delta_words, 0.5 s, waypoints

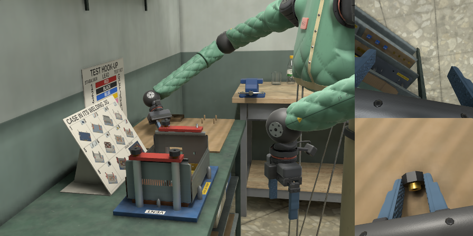R -75 550 1897, 35 71 -61, -87 0 -49, 30. L 252 480 963, 0 100 0, 18 0 -98, 110. Base. Camera 583, -1 24 97, 100 4 0

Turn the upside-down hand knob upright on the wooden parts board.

R right 1 away 1 tipaway 0 open 19 L right 0 B500500500
